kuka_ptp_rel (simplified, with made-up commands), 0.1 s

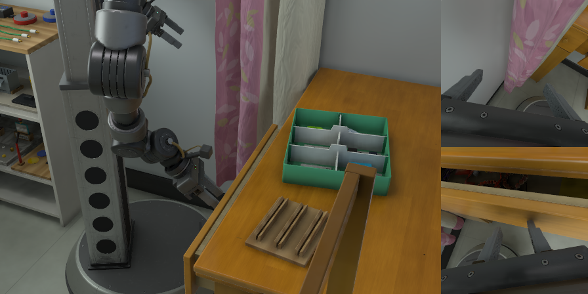R joints -8 35 -83 71 50 -21 -118, 215 -325 691, 66 -2 -75, -4 -100 -1, 45. L joints -58 30 -17 103 23 5 -158, 129 365 839, 77 -4 -63, -6 -100 -2, 110. Torso joints 938. Base. Camera 149 -1378 1526, 6 84 -54, 100 -7 0

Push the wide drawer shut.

R: PTP_REL {A1 0.49, A2 -0.11, A3 0.51, A4 -1.00, A5 -0.38, A6 0.83, A7 0.93}
R: GRIP(46.9)
